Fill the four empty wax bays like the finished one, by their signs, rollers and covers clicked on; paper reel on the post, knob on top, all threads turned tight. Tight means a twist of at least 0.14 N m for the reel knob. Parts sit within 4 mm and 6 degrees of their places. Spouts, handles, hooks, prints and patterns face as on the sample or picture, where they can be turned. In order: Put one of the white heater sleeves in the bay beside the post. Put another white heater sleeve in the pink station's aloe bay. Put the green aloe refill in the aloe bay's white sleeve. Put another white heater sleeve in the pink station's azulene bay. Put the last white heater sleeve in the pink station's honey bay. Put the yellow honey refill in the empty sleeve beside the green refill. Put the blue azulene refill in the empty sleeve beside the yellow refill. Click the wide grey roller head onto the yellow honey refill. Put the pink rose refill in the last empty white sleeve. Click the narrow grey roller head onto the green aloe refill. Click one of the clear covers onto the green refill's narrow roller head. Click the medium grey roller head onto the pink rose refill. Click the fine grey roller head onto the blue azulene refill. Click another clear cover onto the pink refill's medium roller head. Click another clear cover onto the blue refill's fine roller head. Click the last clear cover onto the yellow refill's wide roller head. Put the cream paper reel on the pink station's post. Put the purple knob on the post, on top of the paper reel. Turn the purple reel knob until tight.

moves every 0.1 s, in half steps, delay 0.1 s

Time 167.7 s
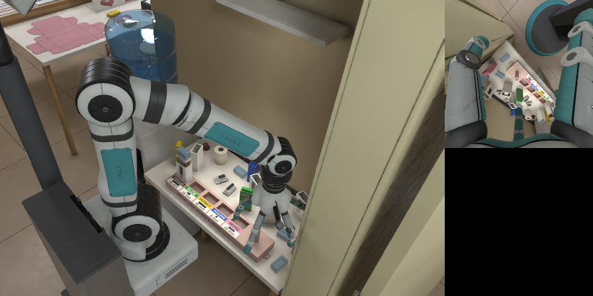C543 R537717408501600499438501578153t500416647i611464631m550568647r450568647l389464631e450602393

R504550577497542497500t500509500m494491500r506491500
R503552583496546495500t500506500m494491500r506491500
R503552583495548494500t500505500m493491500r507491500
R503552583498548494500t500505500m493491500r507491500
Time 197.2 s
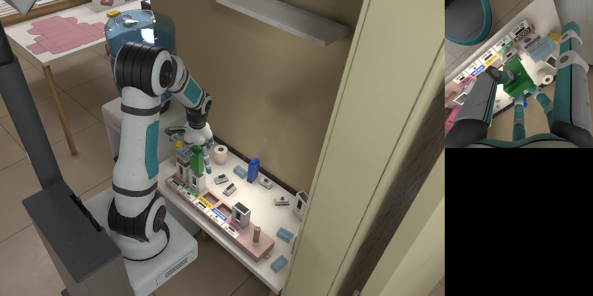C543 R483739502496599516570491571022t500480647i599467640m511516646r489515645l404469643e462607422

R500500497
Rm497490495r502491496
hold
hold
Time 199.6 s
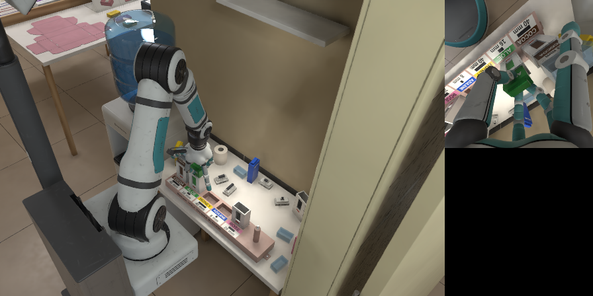C543 R483762502496598519570489571023t500480646i599467640m511516646r489515645l404469643e468615437

R500506497t500504498m500497499r500498499l499500499
R500504497t500499500m501500500r500500499l499500500
Rm500501500r500501500
Rt500499500m501501500r499501500l498499499
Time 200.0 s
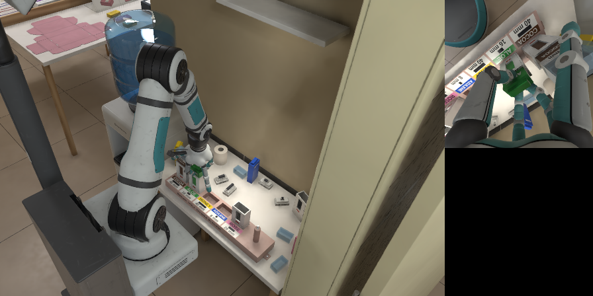C543 R483763502496598519570489571025t500478647i599467640m512517646r489516645l405469643e468616439

hold
Rt500497500i502499499m503503500r497503500l498499499
Rt500493499i505498496m504505500r495505500l494498496
Ri509497493r496505501
Rt500497500r497504501l490497492
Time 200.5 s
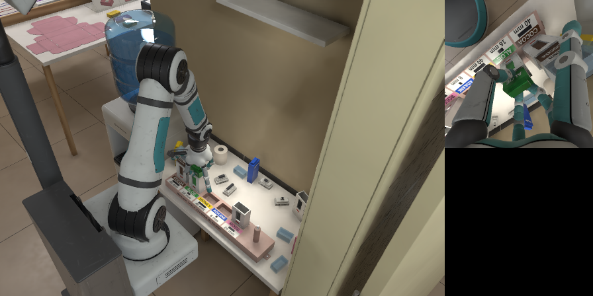C543 R483764502496598519570489571034t500474646i601467639m515520646r485519646l401467641e469616439

R500496497l494498495
R500486497i504499496m501501500l494498495
R500470497i504499496l492498493
R499444496
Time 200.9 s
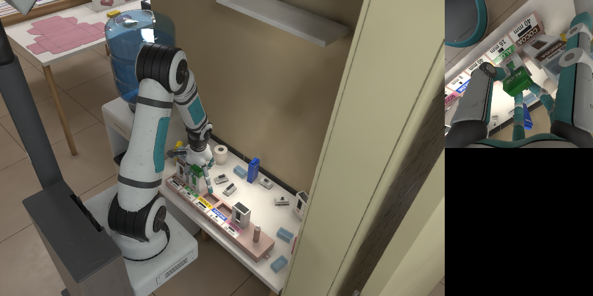C543 R483763502496598519570489571039t500472647i608464633m516522646r484522646l394465635e468615438

R499424498t500498500m501502500r499502500
R498424501500504500500t500495500i504499497m503504500r497505500l498499498
R499438508498510501500t500492500m505507500r495507500
R499462527494530505500t500490500m506509500r494509500
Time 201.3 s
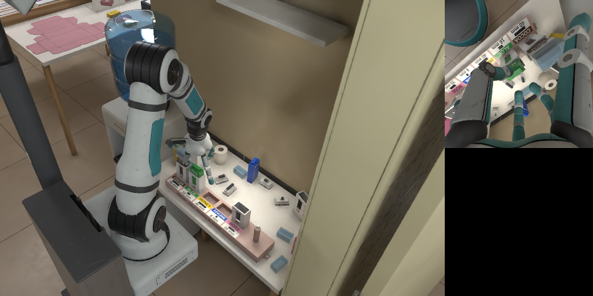C543 R483748503496598520570489570043t500470647i608465634m517524646r483524646l388464630e465609428

R497484544491550508500t500491500i503499497m506508500r494508500
R496496558488564507500t500494500
R495498563488572507500
R495498566488578507500
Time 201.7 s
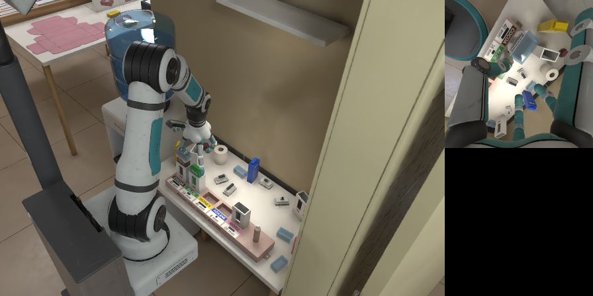C543 R482743514498599513593498536066t500459647i612464630m524533646r476533646l388463629e464613435

R495498569489580506500
R494498572490582503500
R493498573488584502500
R494508562490574500500
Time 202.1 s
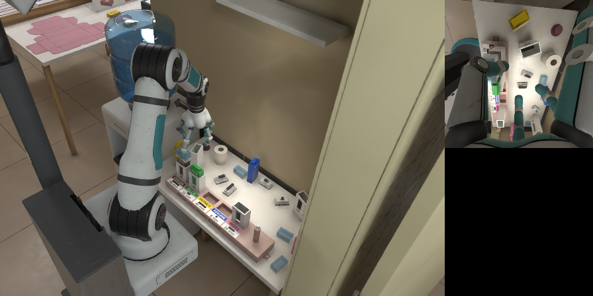C543 R481744528499600506599502483067t500458647i612463629m525534646r475534646l388463629e464619445

R496522545494558499500
R497542528497536500500
R499562511500516500500
R500568500
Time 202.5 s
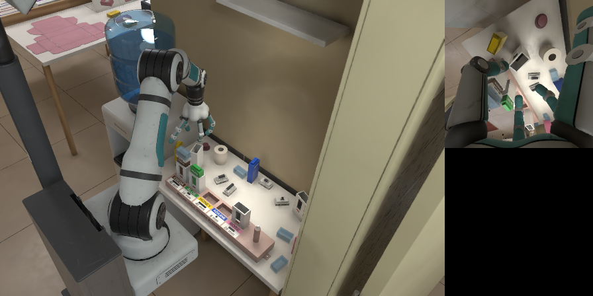C543 R481749539500600499582500443067t500458647i612463629m525534646r475534646l388463629e465629456

R500558497
R499538496
R499518496
hold
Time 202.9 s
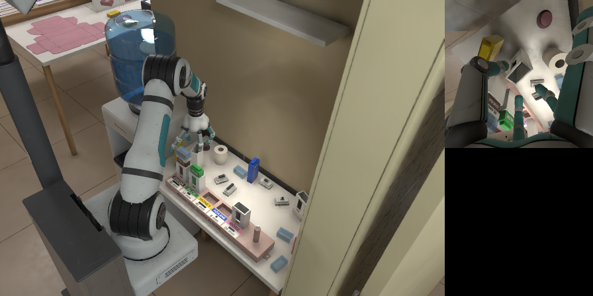C543 R480762539500600499581500441067t500458647i612463629m525534646r475534646l388463629e466635461

R500498497
hold
hold
R500504497
R503512497
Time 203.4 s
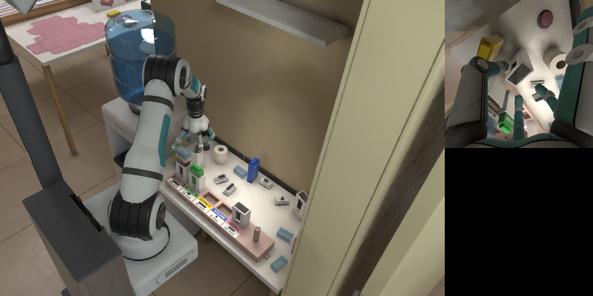C543 R480763539500600500581500441067t500458647i612463629m525534646r475534646l388463629e466635461

R503520497
R500524497
R500522497
R500516497t500502500m499499500r501499500
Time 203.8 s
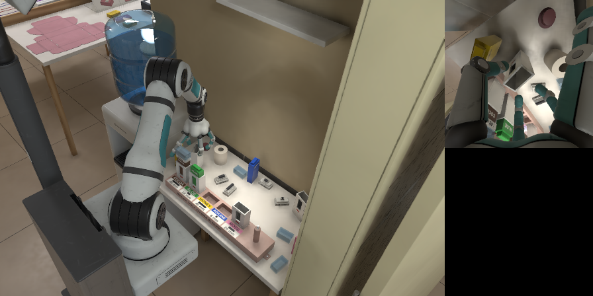C543 R481769539500600500581500441067t500458647i612463629m525534646r475534646l388463629e467638464

R500512497t500506500m497496500r503496500
R500506497
Rt500506500m497496500r503496500
Rt500506500m497496500r503496500
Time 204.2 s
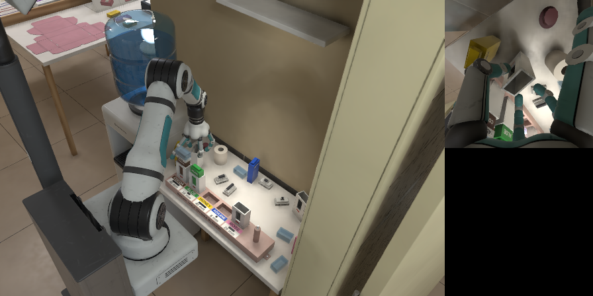C543 R481771539500600500581500441057t500464647i612463629m522530646r478530646l388463629e467639465

Rt500505500m497496500r503496500
Rt500506500m497496500r503496500
Rt500505500m497496500r503496500
Rt500505500m497496500r503496500
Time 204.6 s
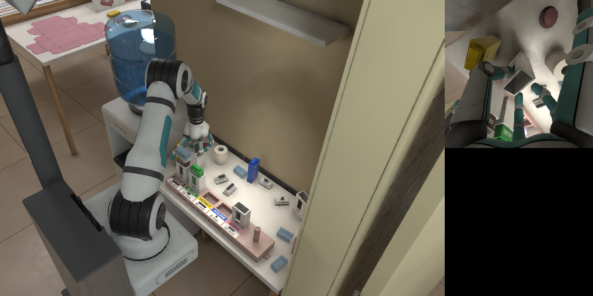C543 R481771539500600500581500441047t500471647i612463629m519526646r481526647l388463629e467639465

Rt500506500m497496500r501498500
Rt500500499m497496500r500501500
Rm497496500
Rm497496500
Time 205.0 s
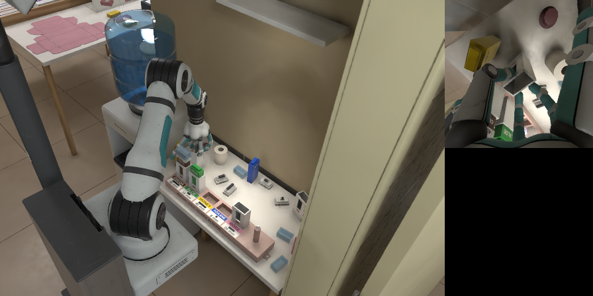C543 R481771539500600500581500441041t500473646i612463629m515521647r482526647l388463629e467639465

Rm497496500
Rm497496500
Rt500501500m499498499r501498499
Rt500506498i497501502m497496497r503495498l503501503
Rt500510496i494502505m496494496r505492497l506502505
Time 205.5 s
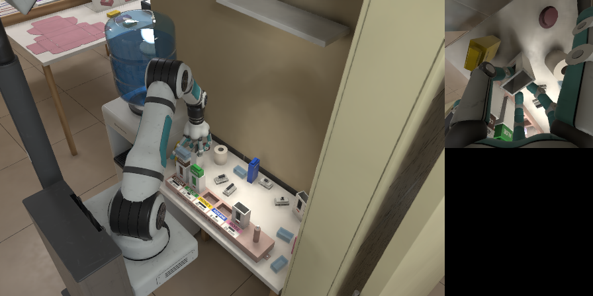C543 R481771539500600500581500441039t500472646i612463629m513518647r482526647l388463629e467639464

Rt500510496i494502505m495493496r505492497
R500496497t500510496i494502505m495491496l506502505
R500484497i494502505l506502505
R500468497i494502504l506502505
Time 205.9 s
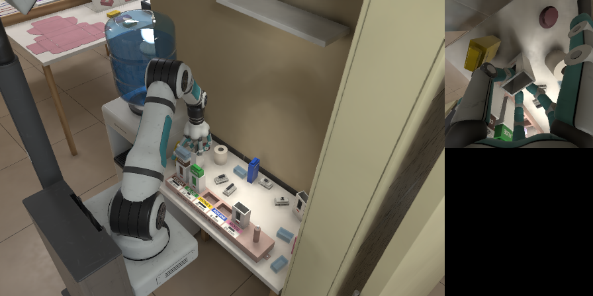C543 R481771539500600500581500441034t500474646i606465634m512519646r485522645l393465634e467639465

R500440497i494502504m497490496l506502504
R499418496i494502504l506502504
R499404496i493502504l506502504
R502400490500496500500i493502504l507502504
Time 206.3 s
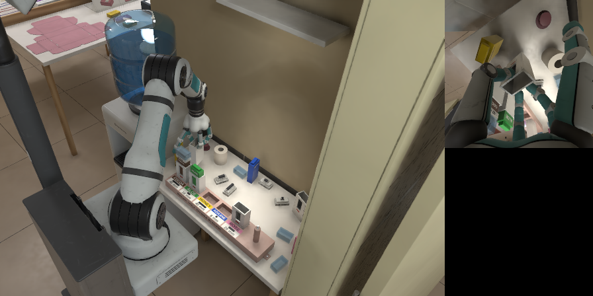C543 R481756539500600500581500441033t500474646i599468640m512518647r485522645l401468640e465630458

R512400474500486500500i493502504l505502503
R523406453500474500500i494502503m497490495
R533426427500460500500l503501501
R542450406497448500500
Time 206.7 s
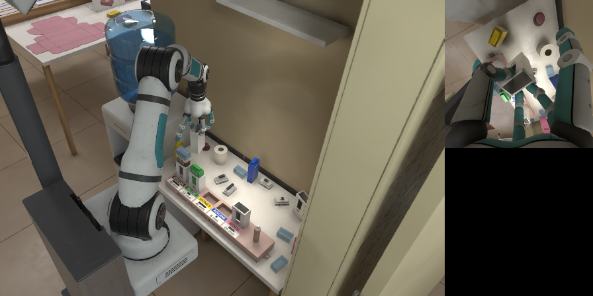C543 R484736532500600501589500454033t500474646i591470644m512518646r485521645l407470644e465618444

R548474398497442500500
R548492398500442500500m498490495l502501501
R547504397500442500500
R549516395499442498500
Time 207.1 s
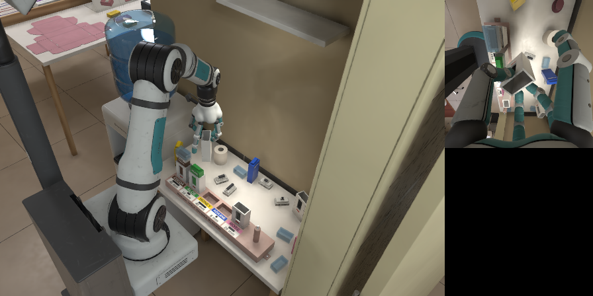C543 R493731513500600501600500490033t500474646i589471645m512518646r485521645l409470644e466612432

R549542395499440498500
R547566397498442501500
R544580402498444501500t500511495m498490496r501495498
R541582412499448498500
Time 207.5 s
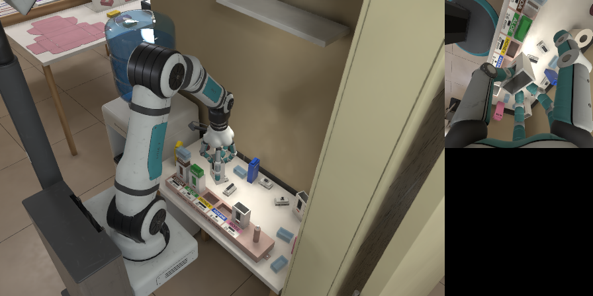C543 R504741490500600501594500534033t500474646i589471645m513518646r486521645l411471645e469609423

R529570435499462498500
R517552458499478498500
R508528478500490497500
R502510493
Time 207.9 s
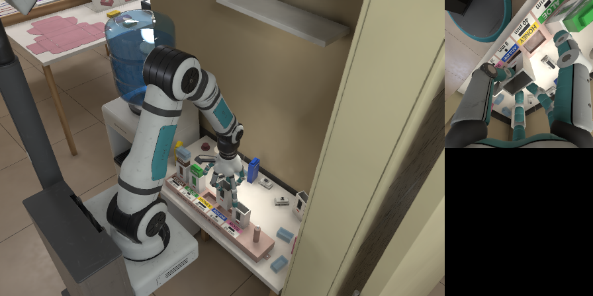C543 R511757475500600500580500561033t500474646i589471645m513518646r486521645l411471645e477612427

R499500498500500500500
Rm499490496r500495499
R502498499
hold
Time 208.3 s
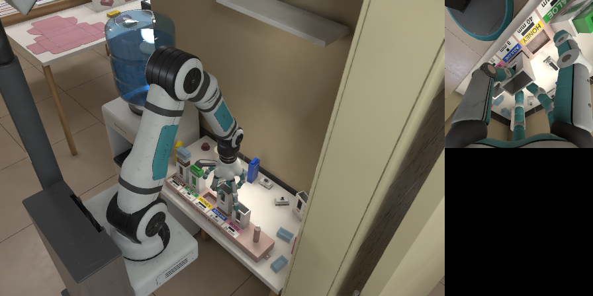C543 R511758475500600500579500561033t500474646i589471645m513518646r486522645l411471645e477612427

hold
hold
R499500498
R500504500497498500500
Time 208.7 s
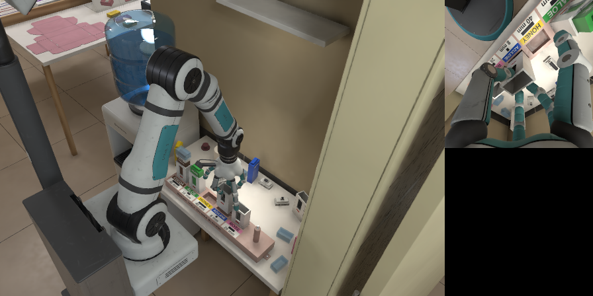C543 R511758475500600500579500561033t500474646i589471645m513517646r486522645l411471645e477612427

R500508500
R500512497
R500514497r499495498
R500514497
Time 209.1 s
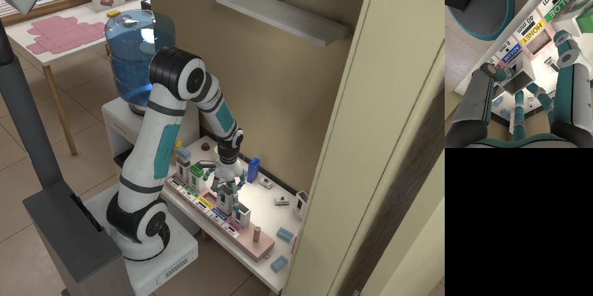C543 R511761475500600498579501562033t500474646i589471645m513517646r486522645l411471645e478613429

R499508496
hold
hold
hold
R500506497
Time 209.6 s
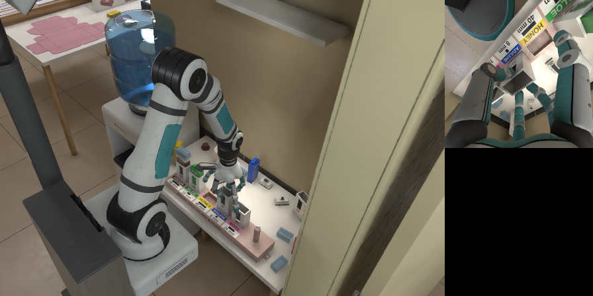C543 R511763475500600498579501562034t500474646i589471645m513517646r485521645l411471645e479614431

R500514497
R500518497t501512494r498495499
R500518497t500509496m499493497r499497499
R500514497t500503499m500497499r500499500
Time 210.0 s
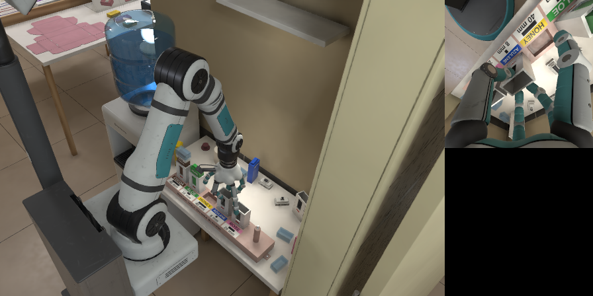C543 R511766475500600498579501562034t500474646i589471645m513517646r485521645l411471645e481616433

R499506498500500500500t500499500m501500500r500501500
Rm501500500
R500500497t500499500m501501500r499501500
Rt500499500
